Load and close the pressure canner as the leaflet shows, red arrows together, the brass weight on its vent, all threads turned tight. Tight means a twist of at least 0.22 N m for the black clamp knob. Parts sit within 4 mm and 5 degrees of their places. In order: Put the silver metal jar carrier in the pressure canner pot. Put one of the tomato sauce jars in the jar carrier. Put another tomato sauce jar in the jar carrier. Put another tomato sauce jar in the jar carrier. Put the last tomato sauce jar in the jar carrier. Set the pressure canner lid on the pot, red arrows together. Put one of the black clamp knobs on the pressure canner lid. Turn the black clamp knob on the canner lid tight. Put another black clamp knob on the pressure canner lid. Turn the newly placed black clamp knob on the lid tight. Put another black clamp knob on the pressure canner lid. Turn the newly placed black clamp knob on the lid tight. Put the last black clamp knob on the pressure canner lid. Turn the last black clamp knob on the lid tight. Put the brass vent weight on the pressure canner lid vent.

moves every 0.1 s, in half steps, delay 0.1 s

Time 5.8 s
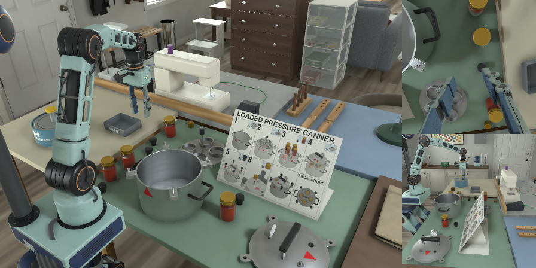C532 R438668563499600500414499551050e419574481

R595534528501498497500
R596534530501496497500
R596534530
R596534530
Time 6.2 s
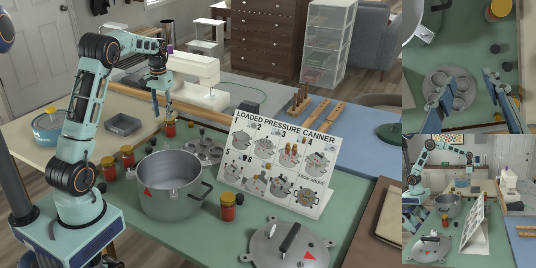C532 R458676570500600500413500549050e429581491

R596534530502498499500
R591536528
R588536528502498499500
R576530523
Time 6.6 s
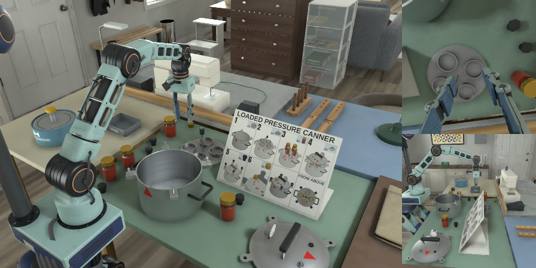C532 R479684576499600500412499548050e440593500

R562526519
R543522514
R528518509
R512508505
